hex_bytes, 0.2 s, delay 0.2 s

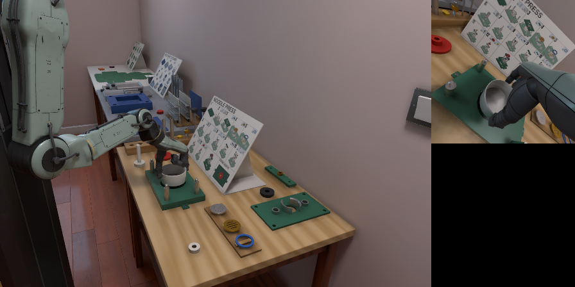R -144 562 1010, 0 100 0, 84 0 55, 64, tips 19 -1 149, 20 110 151, 8 54 76, -13 51 68. Base. Camera 1397, 1 40 91, 100 -3 0

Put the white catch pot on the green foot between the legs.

80F7FB840800800800940800800800800800800800800800800800800800800800
